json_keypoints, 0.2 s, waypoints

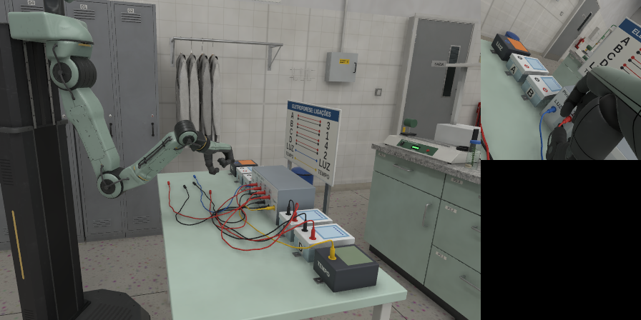R 565 191 156, 18 28 -94, 49 81 33, 10, tips 22 36 128, 23 77 130, 8 52 90, -13 48 80. Base. Camera 874 -1022 528, -18 95 -25, 98 20 3
{"arm": {"points": [543.8, 157.9, 269.7, 557.7, 179.4, 151.5, 572.2, 203.2, 161.3], "thumb": [22.3, 36.0, 128.3], "index": [23.4, 76.7, 130.5], "middle": [7.9, 52.5, 89.6], "ring": [-13.5, 48.3, 80.0]}, "base": [0.0, 0.0, 0.000]}

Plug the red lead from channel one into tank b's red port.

{"arm": {"points": [538.4, 216.2, 221.8, 519.6, 243.5, 105.5, 542.3, 261.7, 109.8], "thumb": [22.6, 35.6, 129.2], "index": [22.9, 77.3, 130.6], "middle": [7.9, 52.6, 89.8], "ring": [-13.5, 48.3, 80.1]}}
